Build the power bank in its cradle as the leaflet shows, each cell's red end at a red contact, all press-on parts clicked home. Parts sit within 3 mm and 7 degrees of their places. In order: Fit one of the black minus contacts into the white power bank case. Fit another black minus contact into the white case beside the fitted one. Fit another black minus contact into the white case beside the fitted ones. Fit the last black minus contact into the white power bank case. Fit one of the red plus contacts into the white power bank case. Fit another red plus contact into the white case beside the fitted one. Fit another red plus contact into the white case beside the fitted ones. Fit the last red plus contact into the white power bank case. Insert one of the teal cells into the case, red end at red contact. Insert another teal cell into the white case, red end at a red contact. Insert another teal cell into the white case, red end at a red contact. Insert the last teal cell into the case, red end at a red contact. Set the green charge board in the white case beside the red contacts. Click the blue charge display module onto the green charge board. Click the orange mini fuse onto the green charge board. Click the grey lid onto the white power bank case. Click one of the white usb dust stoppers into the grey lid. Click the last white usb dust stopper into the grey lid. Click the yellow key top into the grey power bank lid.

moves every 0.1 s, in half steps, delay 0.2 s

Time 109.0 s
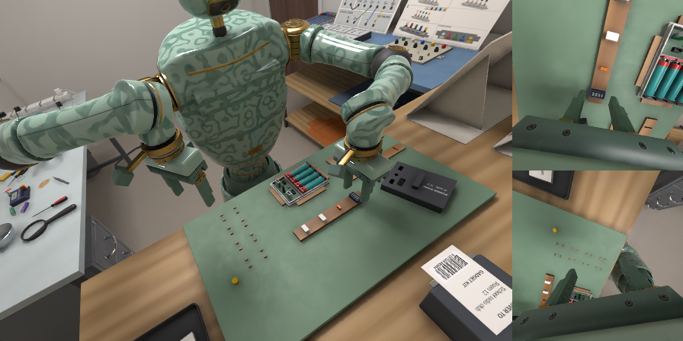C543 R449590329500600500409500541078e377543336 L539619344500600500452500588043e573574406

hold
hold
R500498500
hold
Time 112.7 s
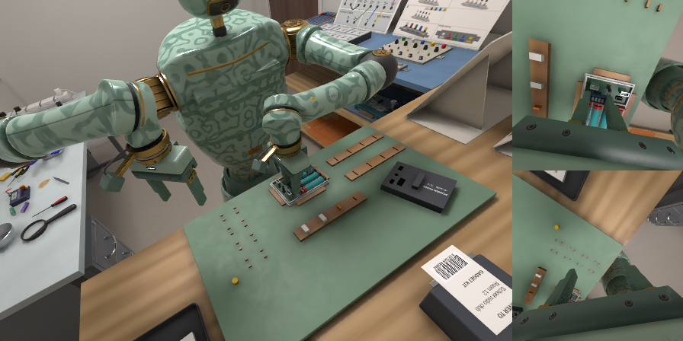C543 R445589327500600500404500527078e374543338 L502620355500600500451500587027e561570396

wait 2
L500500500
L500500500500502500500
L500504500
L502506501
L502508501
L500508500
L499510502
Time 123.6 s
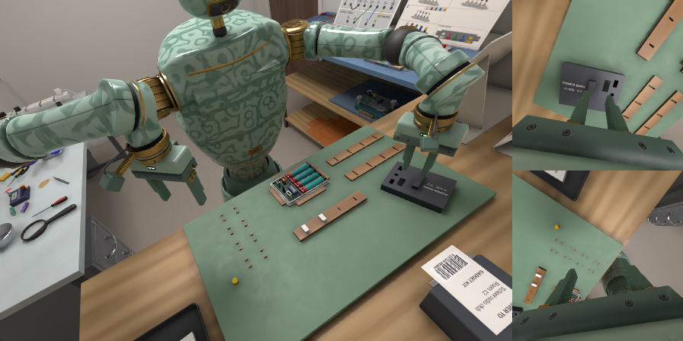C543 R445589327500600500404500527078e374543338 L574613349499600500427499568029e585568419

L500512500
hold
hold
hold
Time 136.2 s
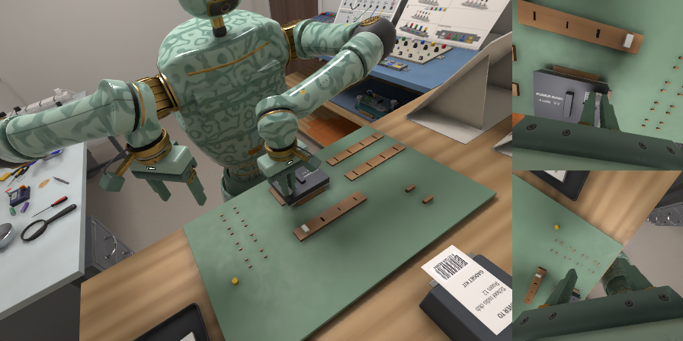C543 R445589327500600500404500527078e374543338 L499618351500600500413500451010e556552393

L500510500
L500514500
R500500500 L500518500
L502520501
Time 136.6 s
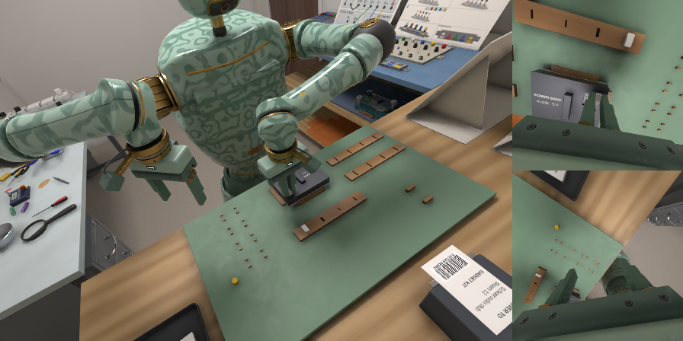C543 R445589328500600500404500527078e374543338 L499619351500600500413500451010e556552393

hold
hold
L501508503
L501500503500500500510
hold
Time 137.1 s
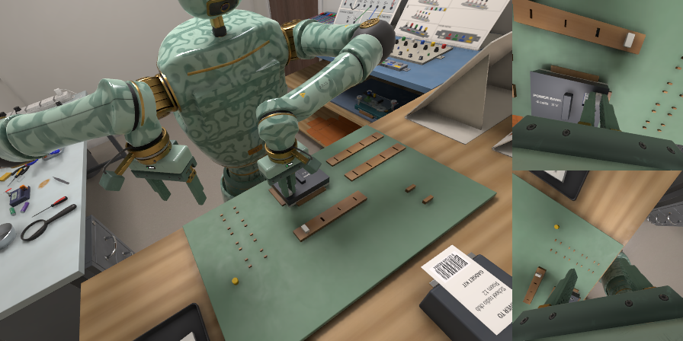C543 R445589328500600500404500527078e374543338 L499619351500600500413500451010e556553393

L500498500
hold
L498494499
L500476496e501492503
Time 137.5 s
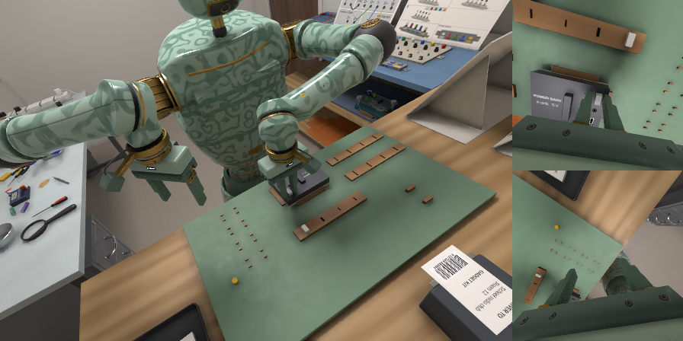C543 R445589327500600500404500527078e374543338 L499620351500600500413500451020e556553393

L503460486500500500503e496488500
L514466455e483492493
L520482424500502500500e469508482
L522494412
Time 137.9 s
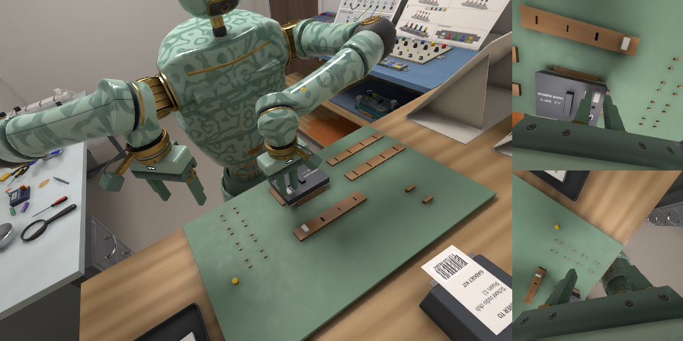C543 R445589327500600500404500527078e374543338 L499615349500600500413500451023e556551393

L522502416
L518516432
L512530454498500499503
L507532476
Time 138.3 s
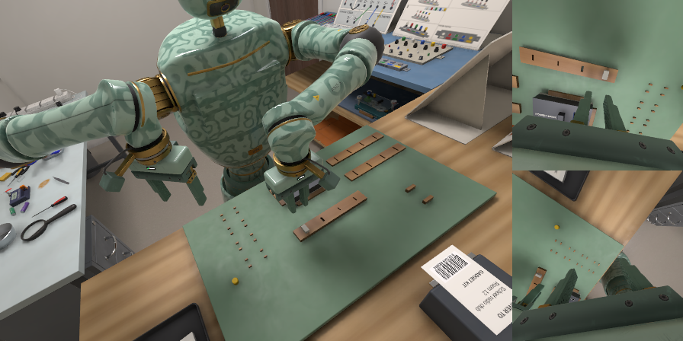C543 R445589327500600500404500527078e374543338 L504613332500600501413500451023e547554389

L502524492
L500512500
L499504502
hold
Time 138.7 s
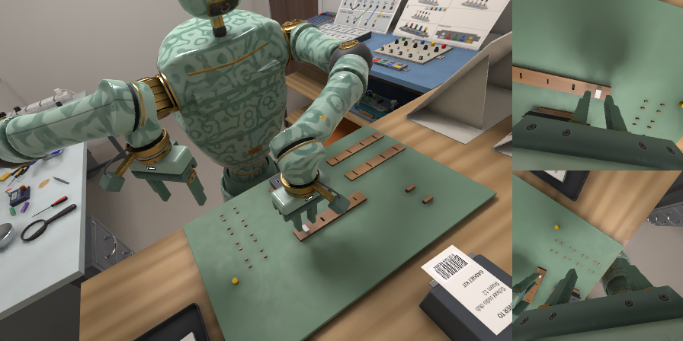C543 R445589327500600500404500527078e374543338 L506619325500600501413500451026e543559387

hold
hold
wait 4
L499510502
L499522502
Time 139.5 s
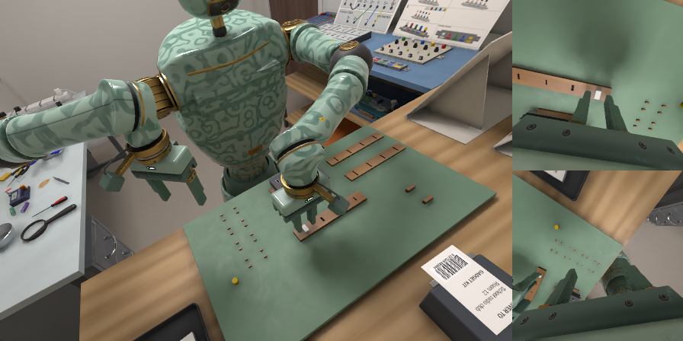C543 R445589327500600500404500527078e374543338 L506620325500600500413500451026e543559387

L499522502
L500514500
L500506500
hold
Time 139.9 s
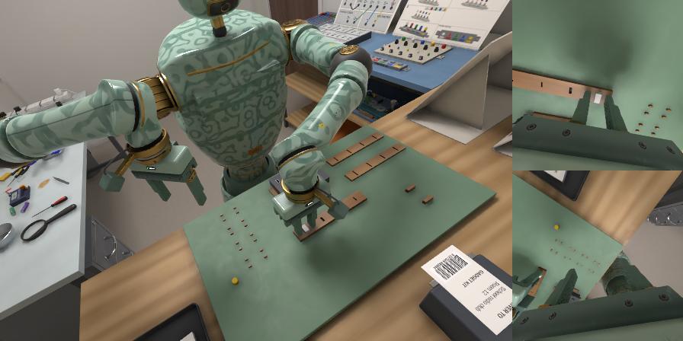C543 R445589327500600500404500527078e374543338 L506623325500600500413500451026e543562387

L499500502
L499500502500500500474
hold
hold
hold
